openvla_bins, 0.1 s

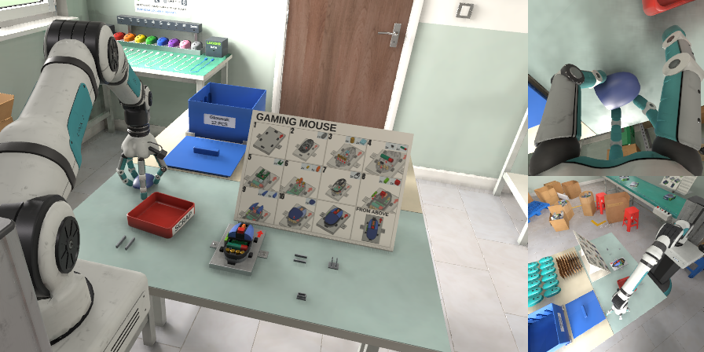R -361 8 1215, -7 86 50, -100 -8 0, 58, tips 0 -37 146, 94 -30 143, 22 31 146, -21 30 146, -93 -31 143. Base. Camera 659, 7 -86 -50

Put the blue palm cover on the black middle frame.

129 122 124 128 128 128 70 128 128 128 128 128 128 128 128 128 128 128 128 129 129 128 128 128 128
